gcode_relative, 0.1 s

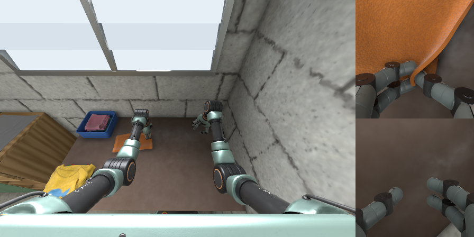R 578 -137 117, 10 17 -98, 70 69 19, 29, tips 0 -24 146, 12 23 147, -12 23 147. L 585 208 30, 3 1 -100, 96 27 3, 0, tips 0 6 143, 12 -6 143, -12 -5 144. Base. Head 0 50. Camera 132 0 768, 64 0 -77, 0 -100 0

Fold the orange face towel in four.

T1 G91 G1 X0.0 Y0.0 Z0.0 A0.0 B0.0 C0.0 S29.6
T2 G91 G1 X1.2 Y0.6 Z0.5 A0.0 B0.0 C0.0 S0.8
T2 M100 (thumb) 0.0 15.1 6.0
T2 M100 (index) 0.0 -12.5 4.0
T2 M100 (middle) 0.0 -12.0 4.0
